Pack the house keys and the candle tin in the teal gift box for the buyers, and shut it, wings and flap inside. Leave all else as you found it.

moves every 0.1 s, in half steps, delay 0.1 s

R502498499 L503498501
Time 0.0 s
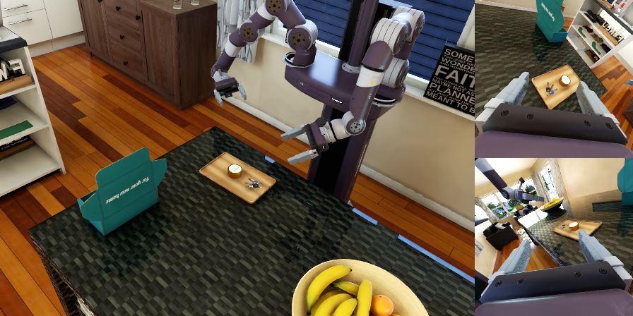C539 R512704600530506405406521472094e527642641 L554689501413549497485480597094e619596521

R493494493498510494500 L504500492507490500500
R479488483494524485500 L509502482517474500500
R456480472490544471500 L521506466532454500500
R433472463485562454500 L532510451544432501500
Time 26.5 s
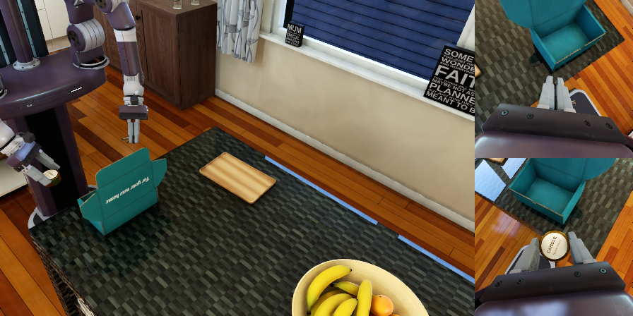C539 R365709477562579498497500400056e325595486 L422707523505579439400500491008e407595567

B503487506
B502492503
hold
hold
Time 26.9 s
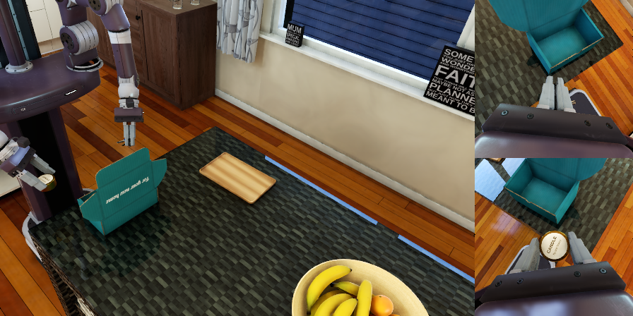C539 R364709472562579500499500400056e324595481 L419707520506579439401500489008e403595563

L500498500
L495500486500506500500
L491502465500512500500
L486506441500518500500
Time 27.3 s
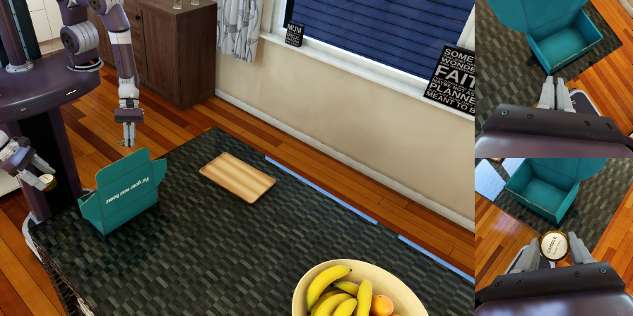C539 R364709472561579499499500400056e324595481 L419708519506579439400500490008e403595562

L484508424502524499500
L482508410502528499500
L479508403500530500500
L478510401500532500500
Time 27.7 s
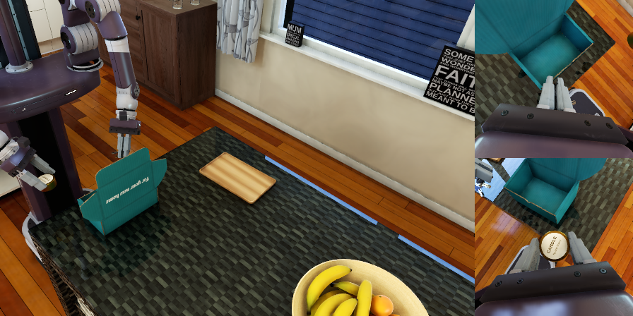C539 R364709472561579499499500400056e324595481 L416710502495580440400500509008e404598551

L480510400500532500500
L481508402500532500500
L479510403500532500500
L481516409500530500500
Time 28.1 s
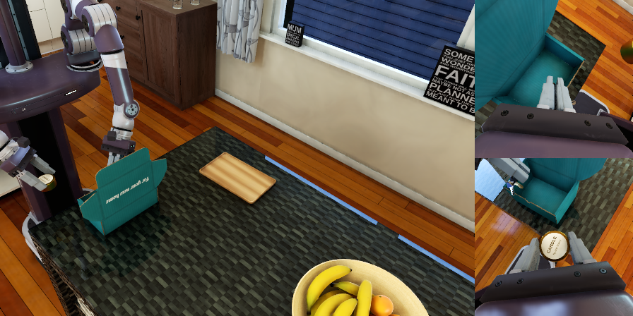C539 R364709472561579499499500400056e324595481 L411712479481580444405500533008e405604536

L484526421500524500500
L490548451500516500500
L495568482
L499570498
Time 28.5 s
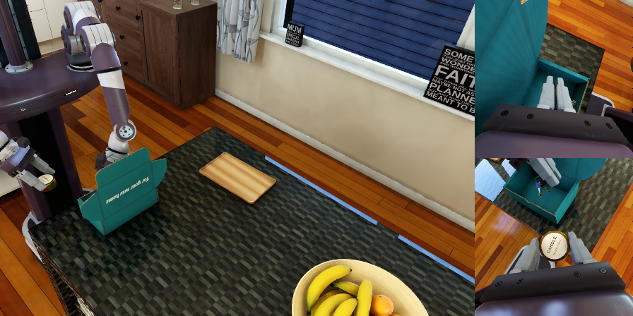C539 R364709472561579499499500400056e324595481 L408720462470581450413499550008e406615524

L501562504
L501548504
L502534503
L502526503
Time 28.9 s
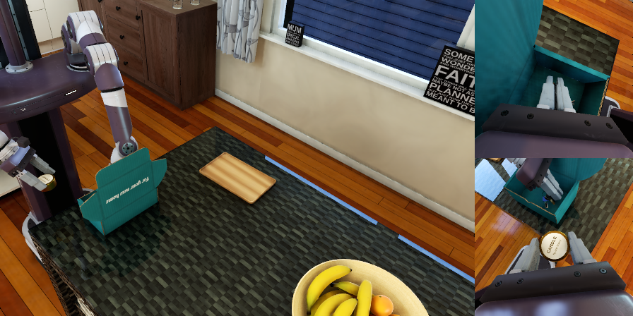C539 R364709472561579499499500400056e324595481 L407733462470581449413499550008e407628522

L499522503499500498510
L499514503
hold
hold
